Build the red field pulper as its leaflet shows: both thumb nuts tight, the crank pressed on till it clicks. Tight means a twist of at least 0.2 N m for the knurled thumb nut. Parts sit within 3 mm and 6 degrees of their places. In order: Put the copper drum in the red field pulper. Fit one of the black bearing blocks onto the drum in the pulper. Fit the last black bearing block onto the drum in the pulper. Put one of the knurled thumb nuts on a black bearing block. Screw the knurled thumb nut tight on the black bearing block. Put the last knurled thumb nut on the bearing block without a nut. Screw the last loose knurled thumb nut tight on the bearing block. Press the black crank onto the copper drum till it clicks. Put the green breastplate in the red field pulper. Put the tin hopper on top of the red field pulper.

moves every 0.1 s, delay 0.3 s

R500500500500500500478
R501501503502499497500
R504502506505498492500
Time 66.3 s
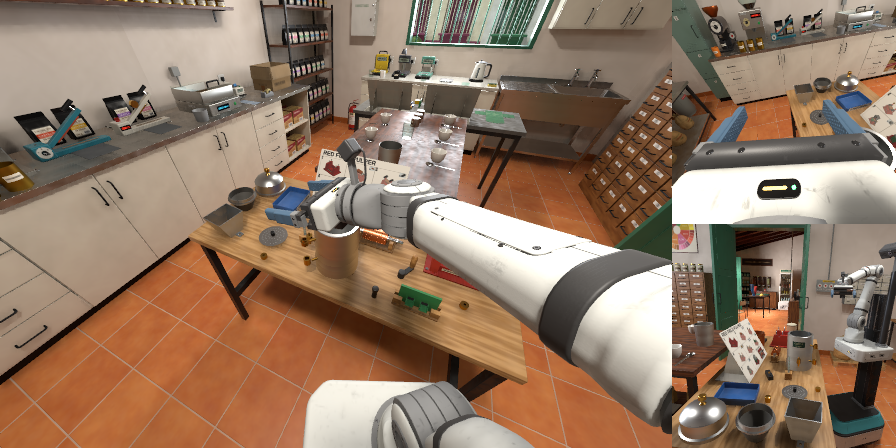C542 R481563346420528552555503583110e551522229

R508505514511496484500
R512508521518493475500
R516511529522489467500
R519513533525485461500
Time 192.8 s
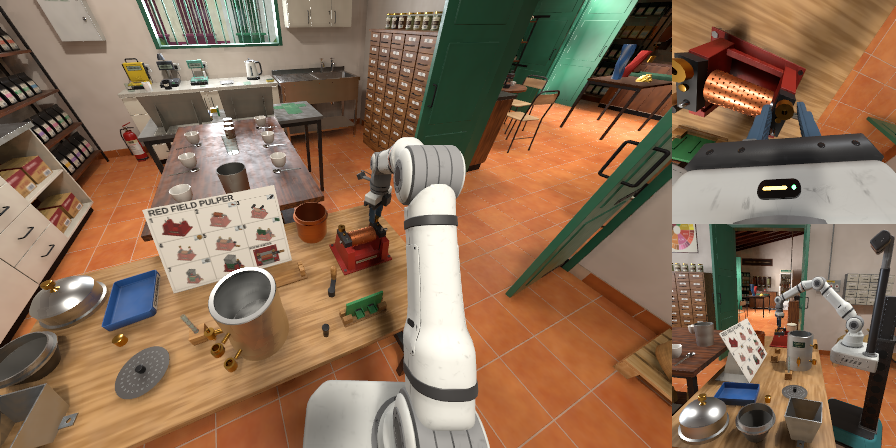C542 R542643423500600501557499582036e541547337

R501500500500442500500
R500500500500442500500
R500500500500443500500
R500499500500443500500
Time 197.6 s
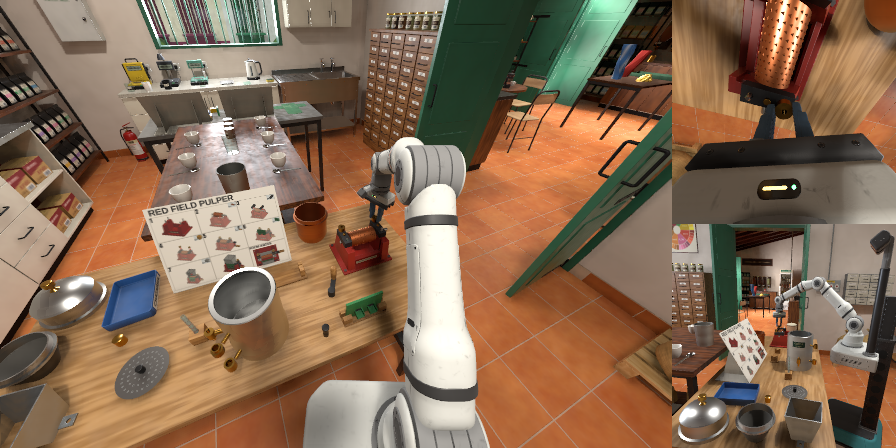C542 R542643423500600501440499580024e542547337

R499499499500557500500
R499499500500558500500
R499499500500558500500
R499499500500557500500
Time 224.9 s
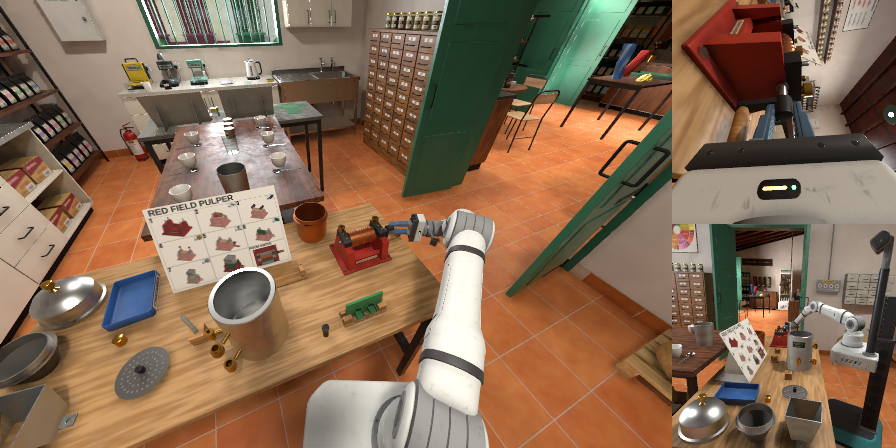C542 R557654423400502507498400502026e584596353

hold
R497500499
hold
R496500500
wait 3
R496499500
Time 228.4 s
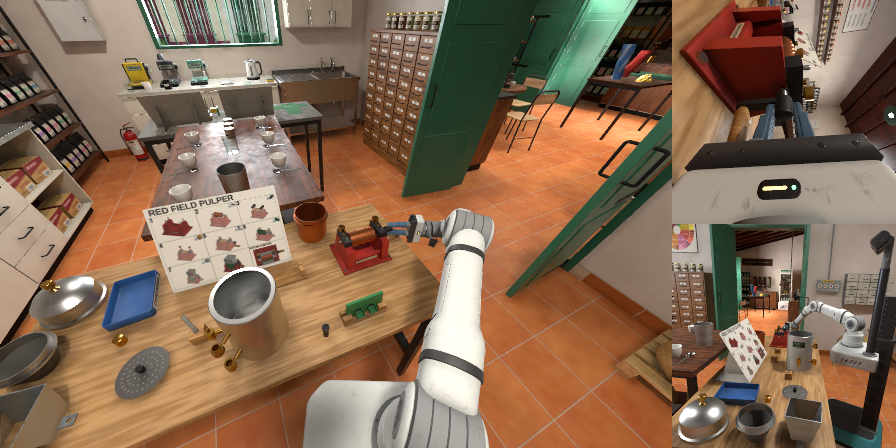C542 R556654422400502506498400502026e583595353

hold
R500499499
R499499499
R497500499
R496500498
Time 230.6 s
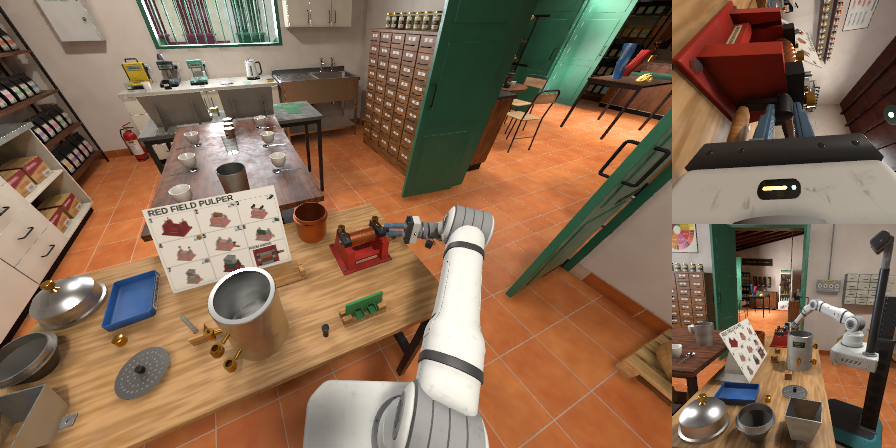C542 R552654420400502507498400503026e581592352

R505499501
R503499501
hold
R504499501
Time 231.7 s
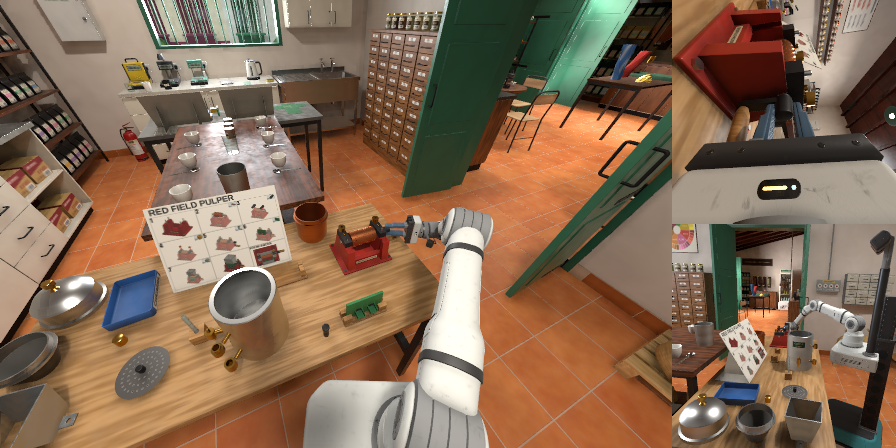C542 R553654421400502505498400503026e582593353

hold
R502500500
R507500499
R513498496501501499500
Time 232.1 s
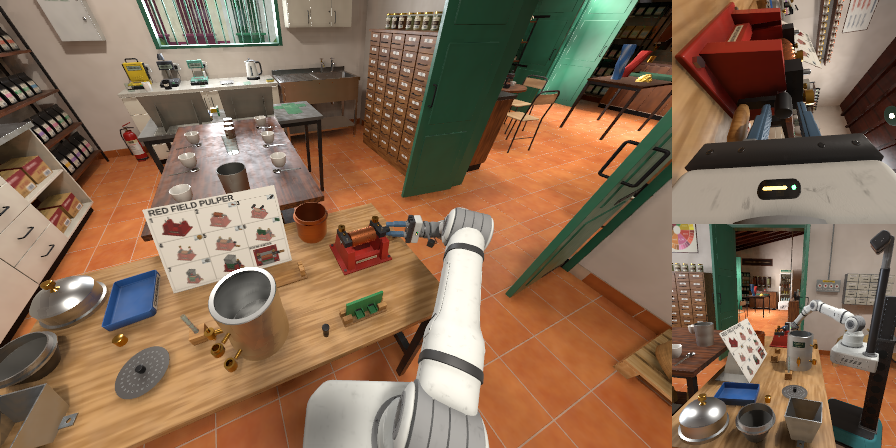C542 R554654421400502506498400503037e582594353

R517496492504502496500
R515491486508503490500
R509486478513503483500
R499481469518503476500
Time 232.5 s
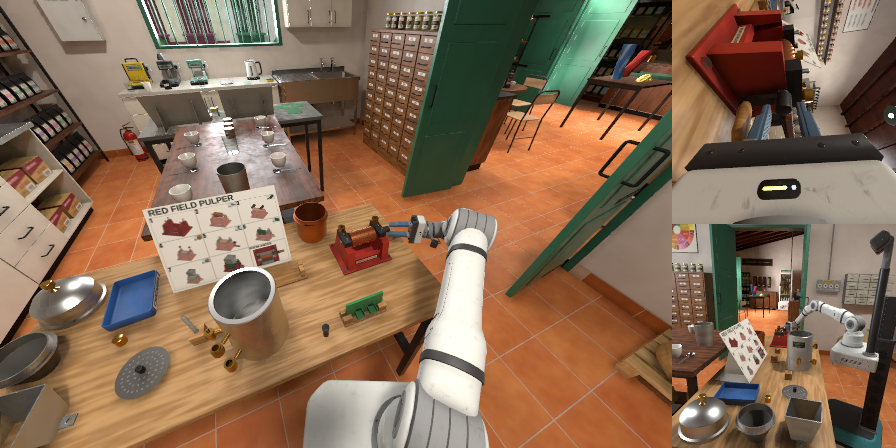C542 R558654420400503507497400502037e584594352

R490477462522502470500
R485474457523500466500
R483473456522498464500
R484473456521495463500
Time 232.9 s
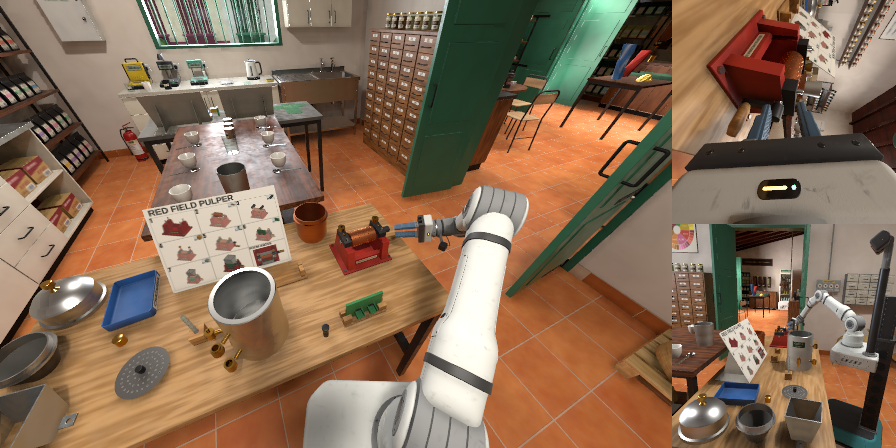C542 R560648410405528515470407481037e584572344

R485473456518492462500
R486473456516490462500
R486472456513489461500
R487471457510487461500
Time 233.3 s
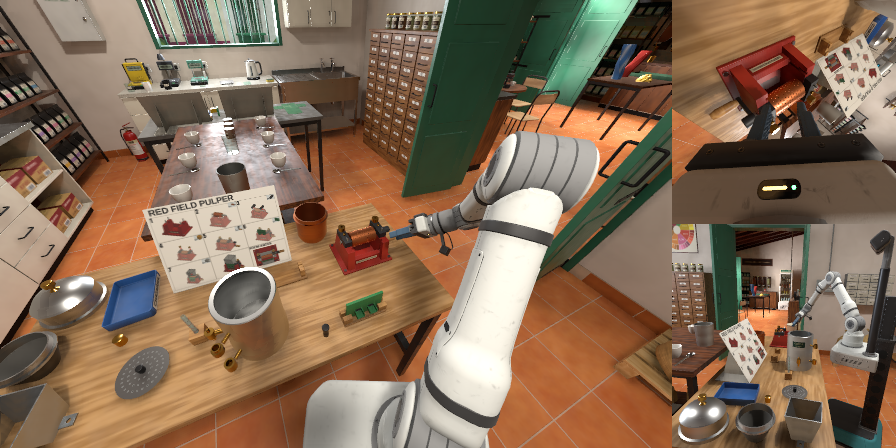C542 R553637392429565528431444454037e569537319

R487472458507485462500
R485477459504482464500
R480484461501478465500
R475493464497472467500
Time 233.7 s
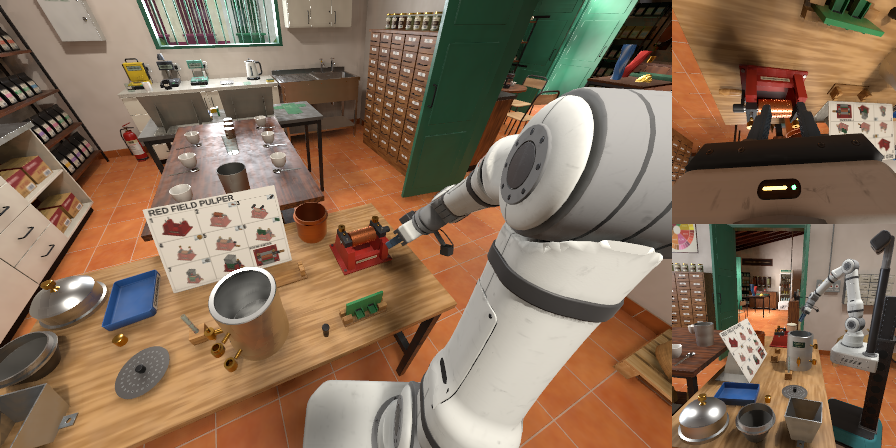C542 R547625373469589533424498435037e548518286

R470505468492466470500
R466515470487462474500
R463521472484460477500
R466523474483462480500
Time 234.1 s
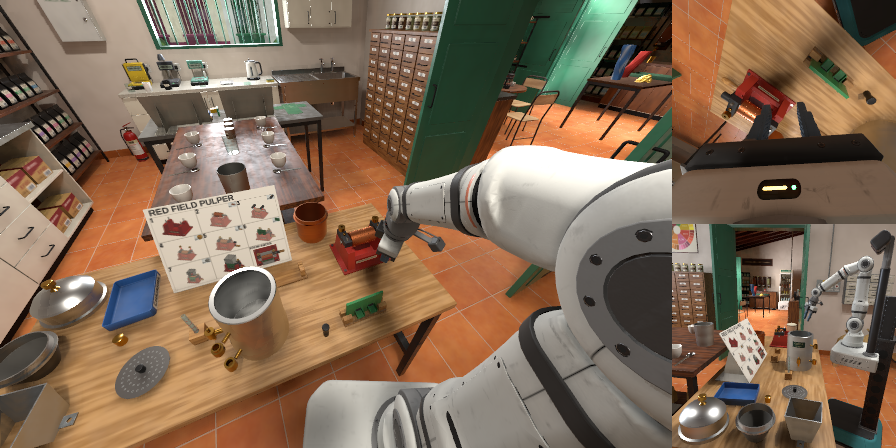C542 R538619357505595530459529414037e542515261

R473526479484469485500
R483527485487478490500
R493525492491487494500
R499521497495493497500
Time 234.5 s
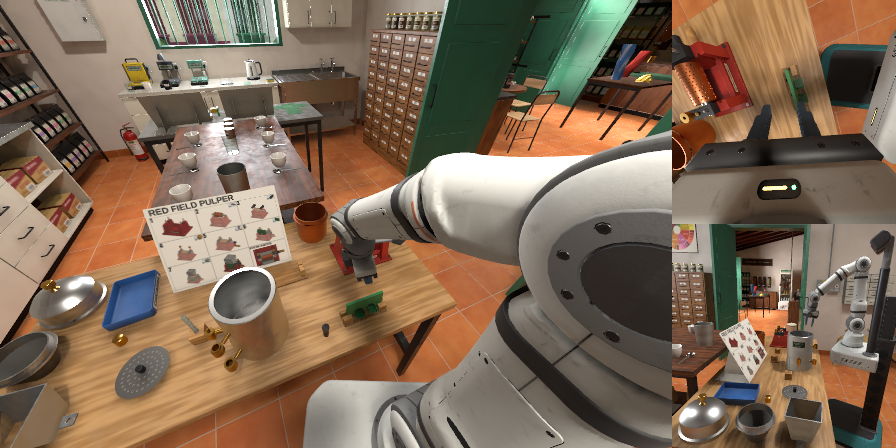C542 R523628345524596517519513403037e540515267

R502515500
R502509500
hold
hold
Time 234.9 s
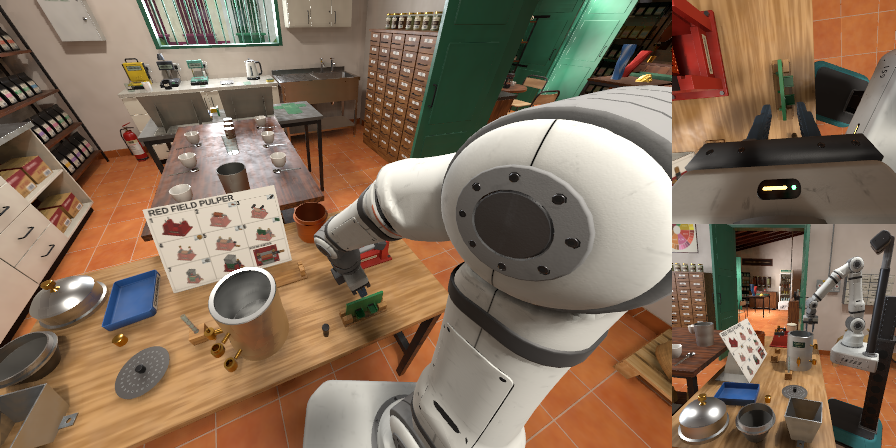C542 R520638342529595511537500407037e534516277

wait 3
R501504502
R503509503
R504517504
R505523504
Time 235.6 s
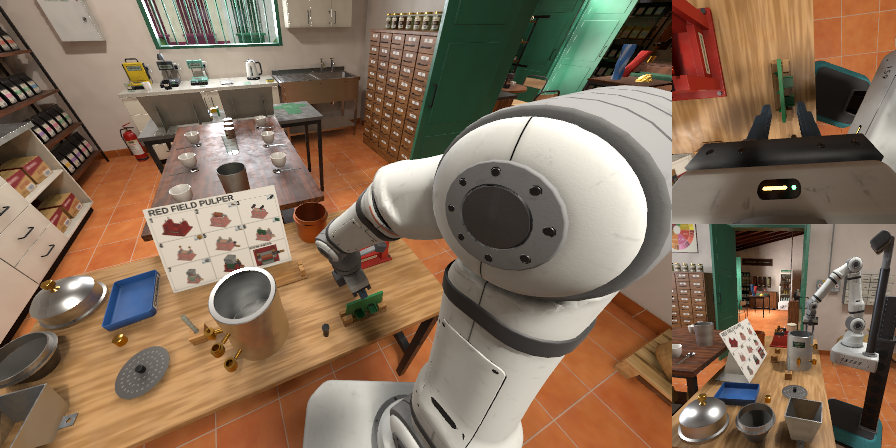C542 R521640343529595511536500407037e534517279

R507528505
R508530505
R508526503
R506519502501500501500
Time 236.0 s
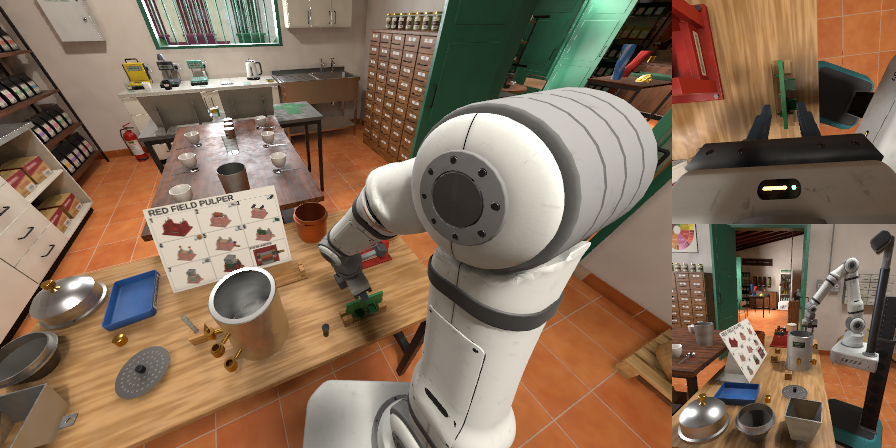C542 R522646344529595511536500407037e531518285

R504512501
R502507500
R501503500
hold
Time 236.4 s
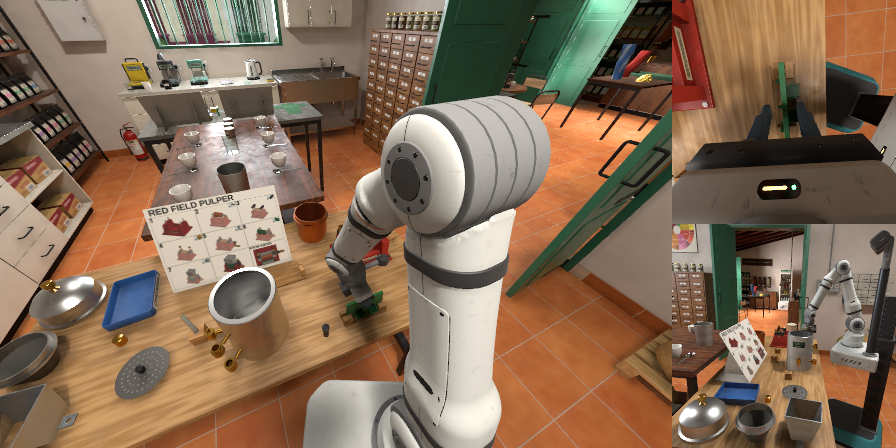C542 R525657346529595511536500407037e528521296

hold
hold
hold
R500500500500500500464
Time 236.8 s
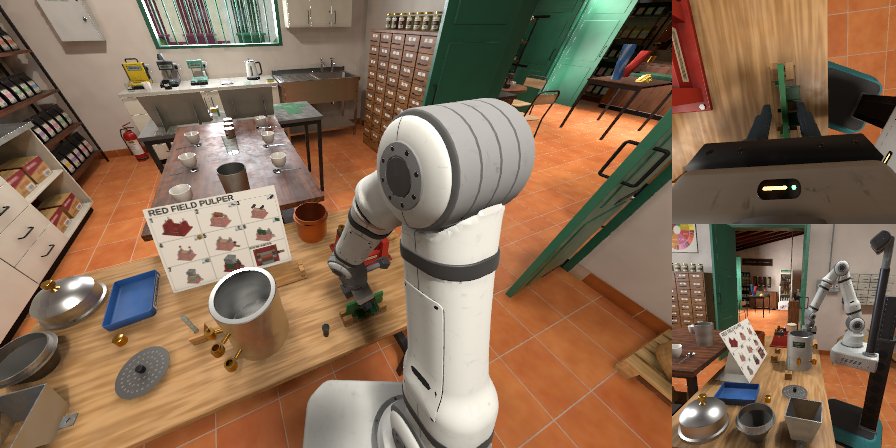C542 R526659346528595511536500407037e527522298

hold
hold
hold
hold
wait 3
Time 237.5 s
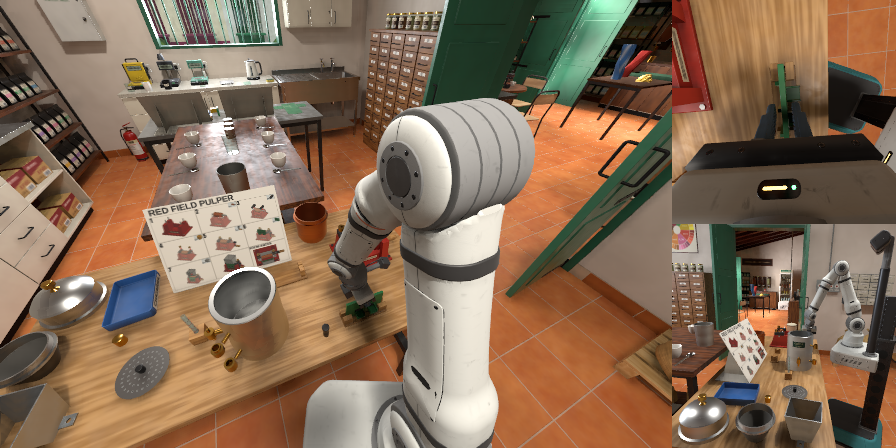C542 R526659346528595511536500407018e527522298

R500497500
R500493500
R500486500
R499477500
R499470500
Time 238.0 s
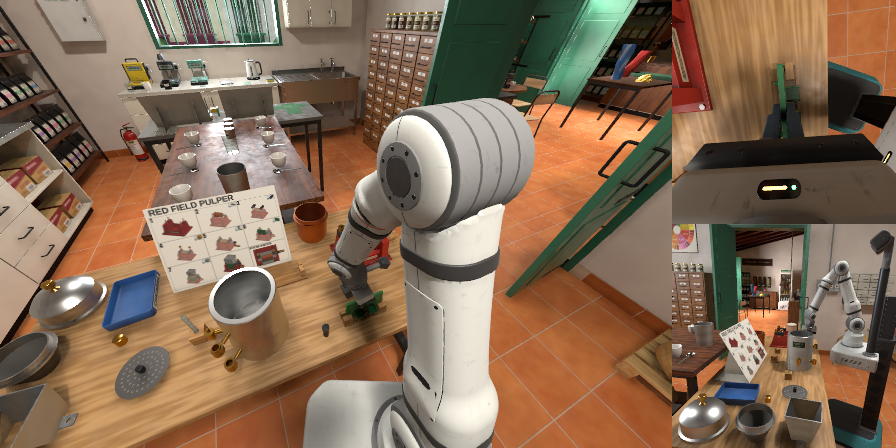C542 R526659346528595511536500407008e527522297

R499468500
R500474500
R500482500
R500489500
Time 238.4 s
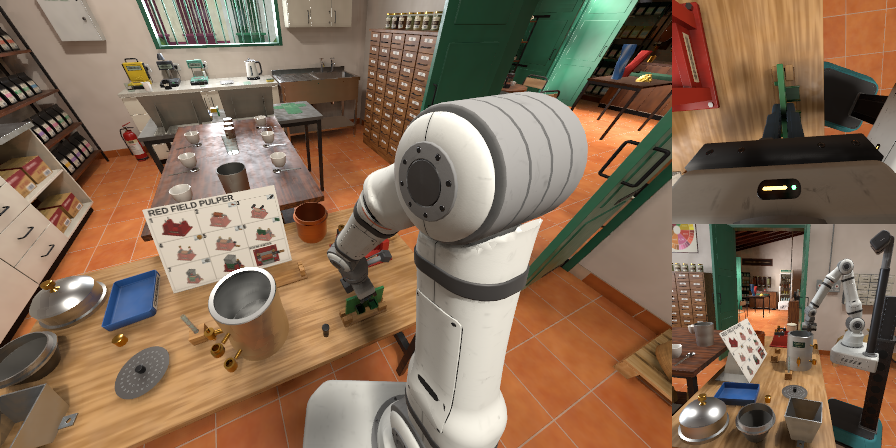C542 R526651346528595511536500407008e530519290

hold
hold
hold
R501496506
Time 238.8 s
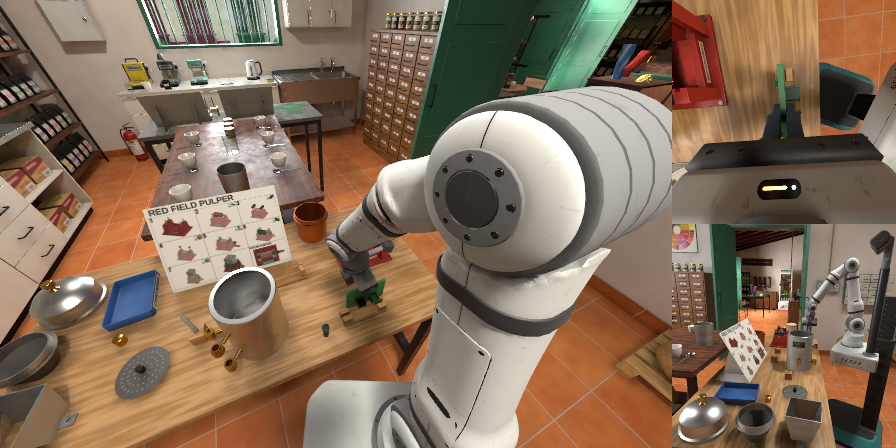C542 R526643346528595511536500407008e533517283

R502494514
R503490526
R505486537
R506482547
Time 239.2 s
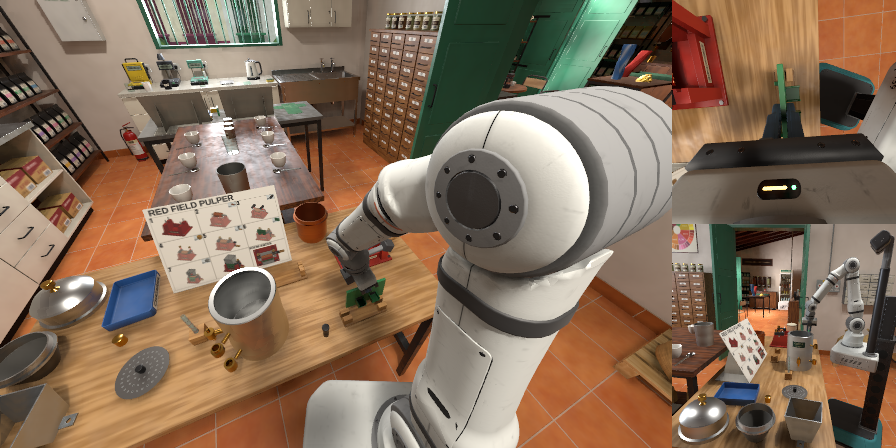C542 R526642347528595511536500407008e534517283

R507480554
R508479557
R508479557501499501500
R507481554
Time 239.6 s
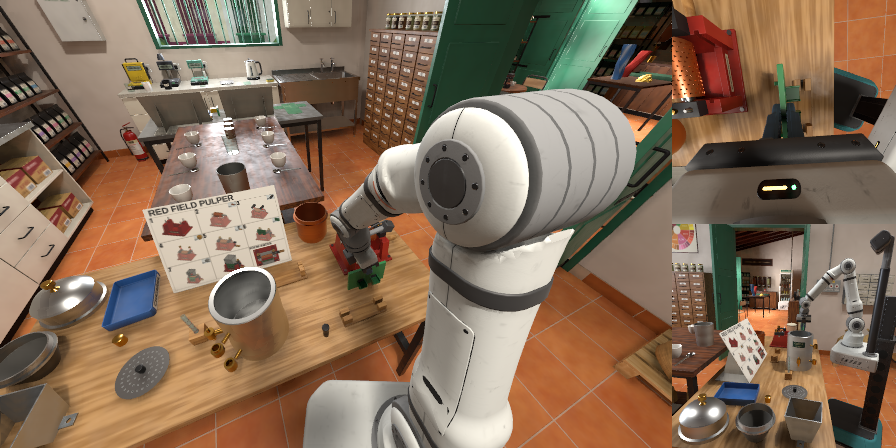C542 R528638362528595511536500407008e533519290

R507484550
R505493540
R504502528
R502510515
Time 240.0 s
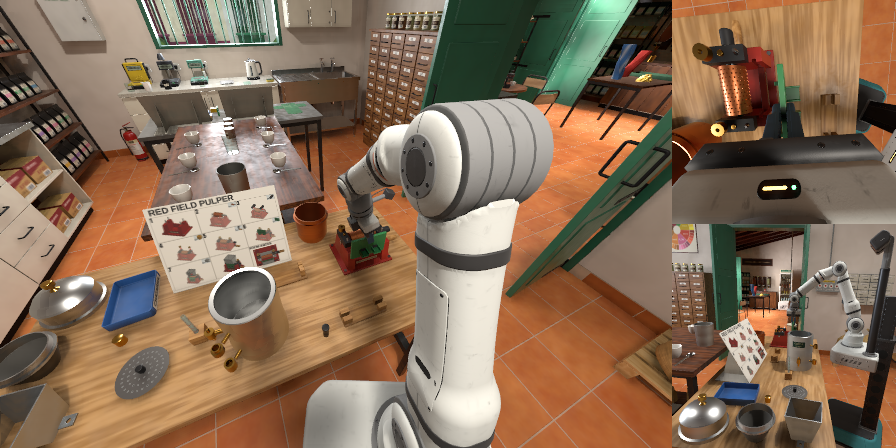C542 R531630385527596511537501407008e533523302

R501514506500500500500
R500512501
R500507499
R499501499
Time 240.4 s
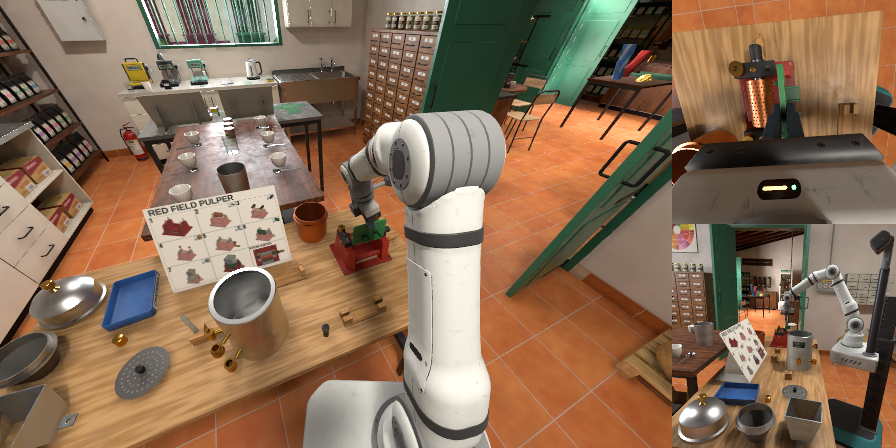C542 R533630398527596512537501407008e532528312

R499499499
hold
hold
hold
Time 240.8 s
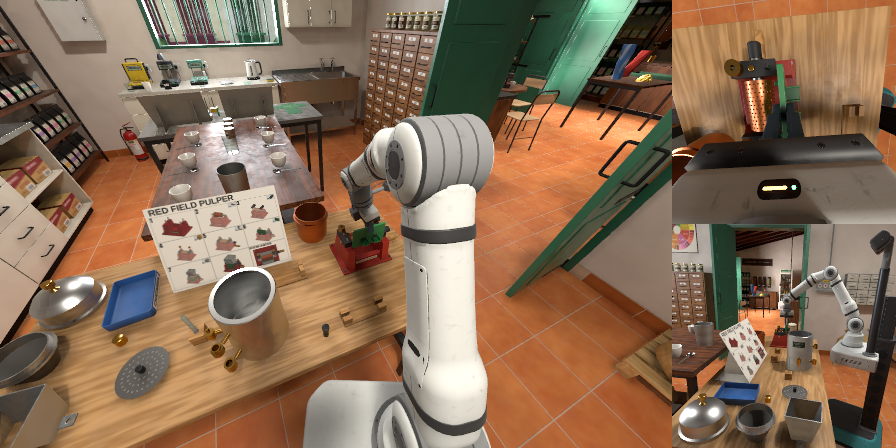C542 R533635399527596511537501407008e532530314

hold
R500497499501500498500
R499496499502500497500
R498495498502500496500
R499496498502500497500
R500499499501500498500
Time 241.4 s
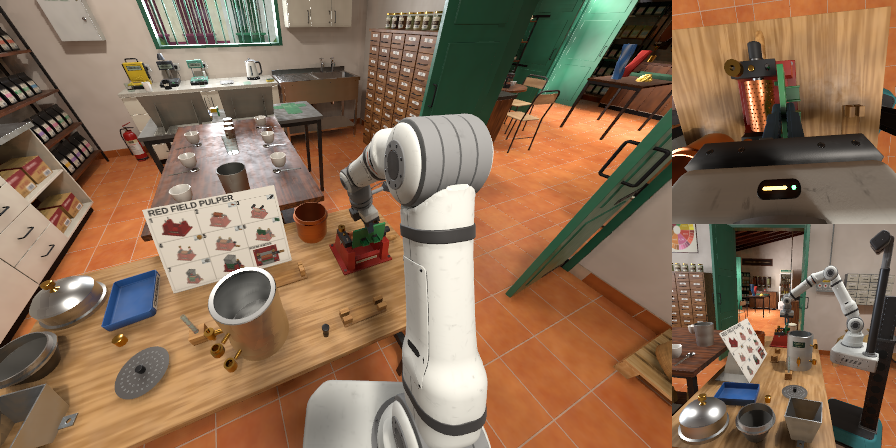C542 R533635399529595512537501407008e532530314

R500502499
R500503500
R499502499
R498500499
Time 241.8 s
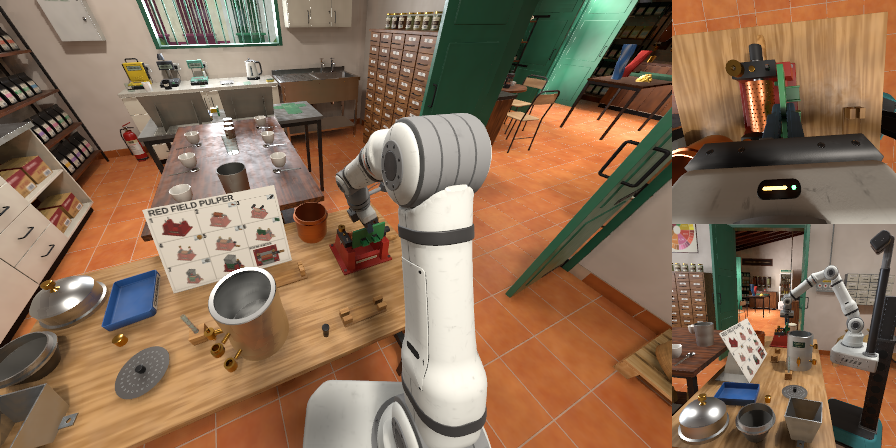C542 R533635399532594514537501407008e531529314

R497500498
R498500499
R499501499499500502500
R500503499498499503500
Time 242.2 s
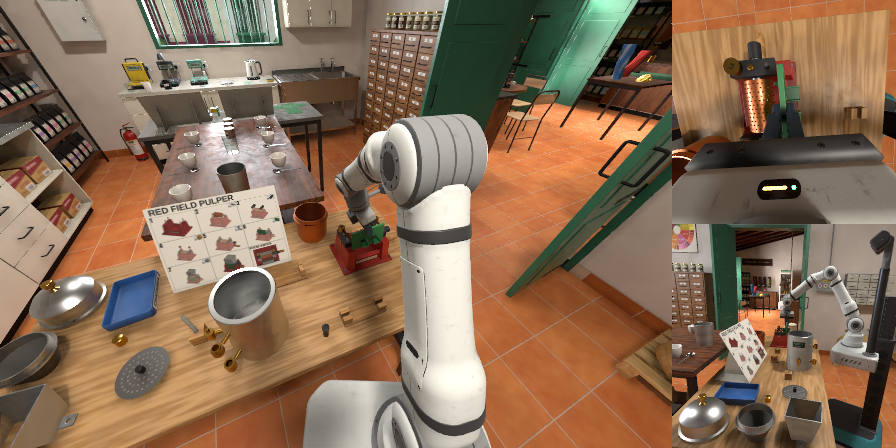C542 R533636398532594514537501407008e530530314

R501503499498500504500
R500502499499500503500
hold
hold
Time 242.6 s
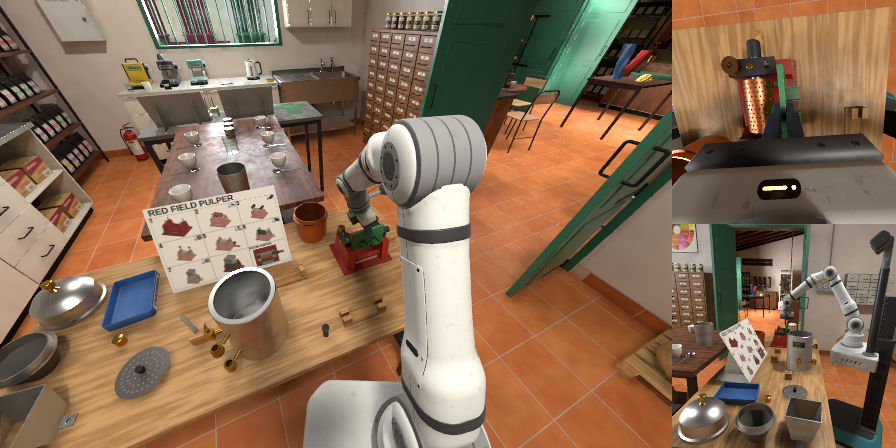C542 R533638399530594513537501407008e530530315

hold
R499500499499500501500
R500503499
R500508500499500502500
R500512500
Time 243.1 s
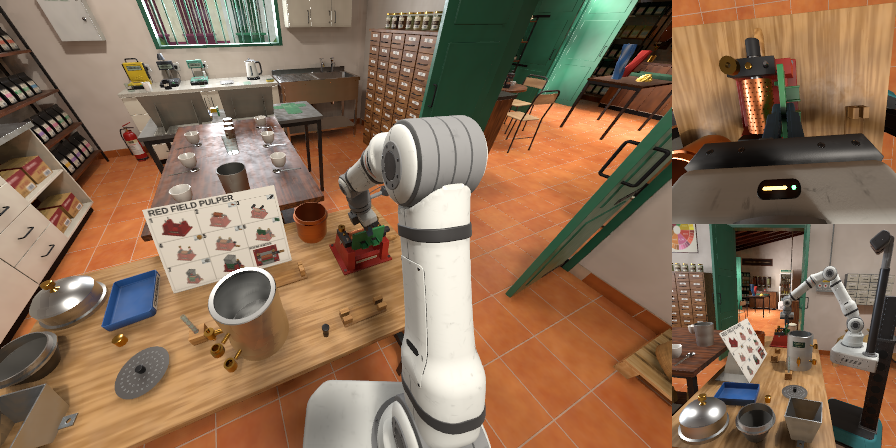C542 R533638399529595513537501407008e531530315

R500517500
R500519499
R500517499
R500513499
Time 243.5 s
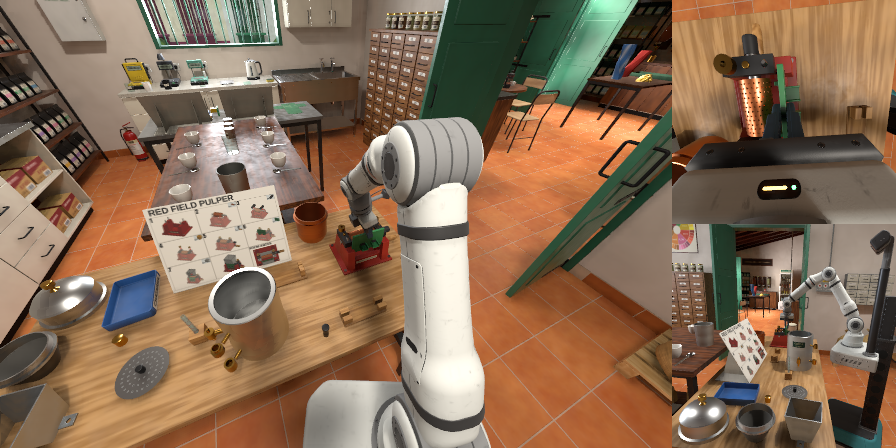C542 R533642399527596512537501407008e531532318

R500507499
R500502499
R500500499
R500500499499499501500
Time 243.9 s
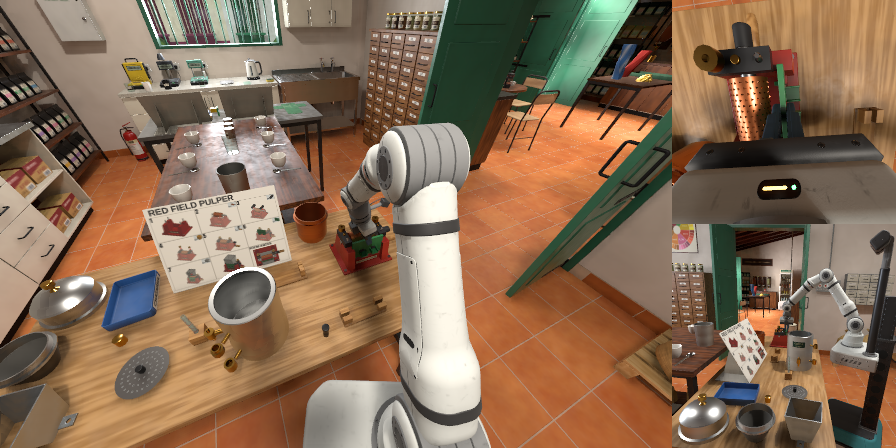C542 R533650399527596512537501407008e531534322

hold
hold
R500502499500500501514
R500502499500500501509
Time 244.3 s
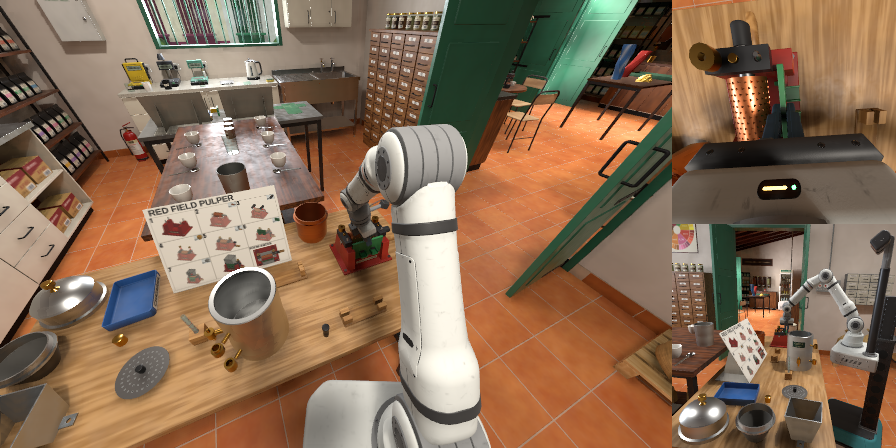C542 R533651399527595512537501407008e530535322

hold
hold
R500499500
R499495500
